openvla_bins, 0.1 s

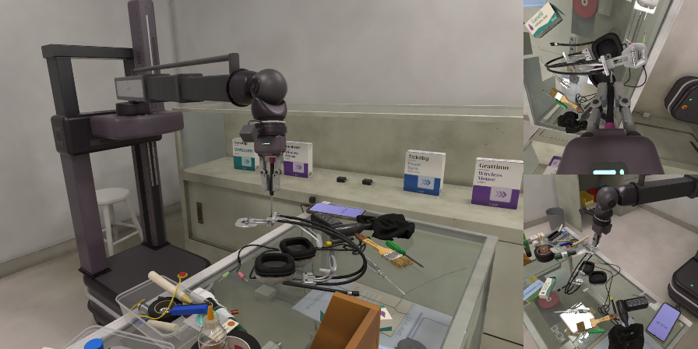R 19 22 711, 2 100 5, -92 0 39, 10. Camera 396, -3 -96 -26

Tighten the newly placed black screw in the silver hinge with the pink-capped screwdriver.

127 127 128 129 163 129 0
